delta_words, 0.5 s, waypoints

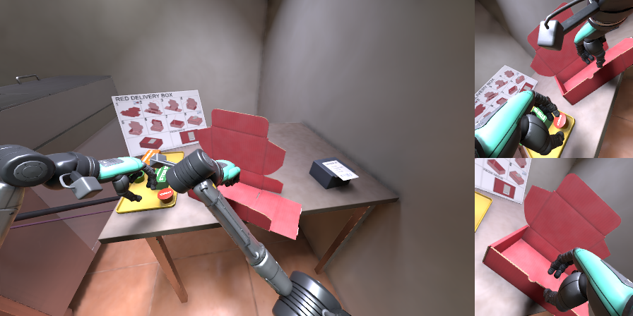R -38 345 341, 6 98 16, 35 -17 92, 26, tips 15 27 124, 24 68 125, 6 69 125, -10 41 62, -22 40 56. L -242 322 302, 7 99 16, -41 17 -90, 27, tips 15 -26 124, 24 -67 125, 6 -67 125, -10 -40 66, -21 -39 59. Base. Head -10 26. Camera 1286, 2 57 82, 100 -3 0

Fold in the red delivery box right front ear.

R right 10 down 1 near 8 ccw 7 close 10t500504500i500495500m500493500r500499504l501499503 L right 0 open 1t500501500i500500499m500500500r500500500l500500500 E501501
